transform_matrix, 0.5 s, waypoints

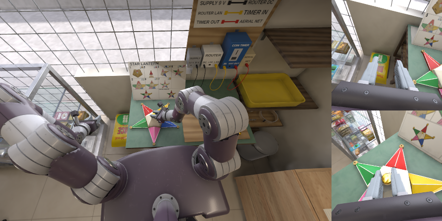R 446 4 96, 50 62 -61, 78 -63 0, 22. L 418 345 200, 78 -7 -62, -9 -100 0, 40. Base. Camera 8 -9 886, 50 -8 -86, -16 -99 0
right matrix: 0.383 0.779 0.496 0.446 0.478 -0.626 0.615 0.004 0.790 0.002 -0.613 0.096; gripper: 0.022
left matrix: 0.620 -0.091 0.779 0.418 -0.054 -0.996 -0.074 0.345 0.782 0.004 -0.623 0.200; gripper: 0.040
base: 0.000 0.000 0.000

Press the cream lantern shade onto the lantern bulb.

right matrix: 0.383 0.779 0.496 0.444 0.481 -0.627 0.613 0.003 0.789 0.004 -0.615 0.088; gripper: 0.016
left matrix: 0.621 -0.091 0.779 0.418 -0.055 -0.996 -0.073 0.345 0.782 0.003 -0.623 0.200
